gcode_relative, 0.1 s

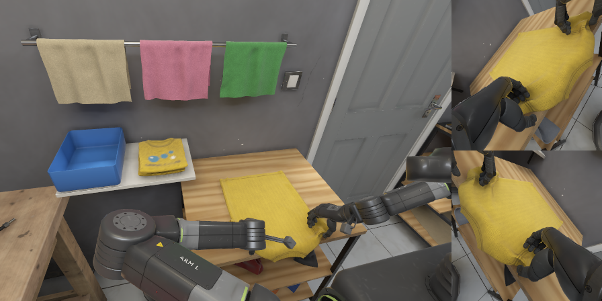R 381 -126 25, 0 0 -100, 90 43 0, 40, tips 15 19 125, 21 74 125, 4 74 125, -12 75 122, -27 77 109. L 378 131 23, 0 0 -100, -90 44 0, 40, tips 15 -19 124, 21 -75 125, 4 -74 125, -13 -75 122, -27 -77 109. Base. Camera -32 375 731, 78 -24 -58, -25 -97 6

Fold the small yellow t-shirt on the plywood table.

T1 G91 G1 X0.2 Y-1.5 Z2.0
T2 G91 G1 X0.0 Y1.1 Z2.0 A0.0 B0.0 C0.0 S40.0
